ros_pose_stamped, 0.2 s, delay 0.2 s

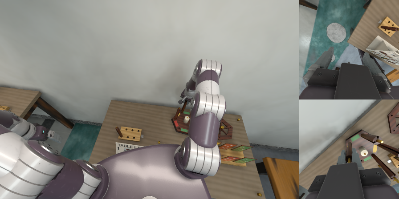R 476 -399 199, 11 -12 -99, -76 -65 -1, 21. L 280 420 406, -1 -1 -100, 0 -100 1, 94. Base. Camera 12 -15 1018, 55 -12 -83, -21 -98 0
right_pose: {position: {x: 0.4762, y: -0.3990, z: 0.1988}, orientation: {x: 0.906, y: -0.415, z: 0.075, w: 0.031}}
right_gripper: {position: 0.0208}
left_pose: {position: {x: 0.2798, y: 0.4195, z: 0.4061}, orientation: {x: 1.000, y: 0.000, z: -0.004, w: 0.003}}
left_gripper: {position: 0.0940}
base: {forward: 0.0000, left: 0.0000, turn_left: 0.000}

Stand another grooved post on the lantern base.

right_pose: {position: {x: 0.4761, y: -0.3985, z: 0.1950}, orientation: {x: 0.906, y: -0.414, z: 0.075, w: 0.033}}
right_gripper: {position: 0.0000}
left_pose: {position: {x: 0.2797, y: 0.4194, z: 0.4061}, orientation: {x: 1.000, y: 0.000, z: -0.004, w: 0.003}}
base: {forward: 0.0002, left: 0.0001, turn_left: 0.000}
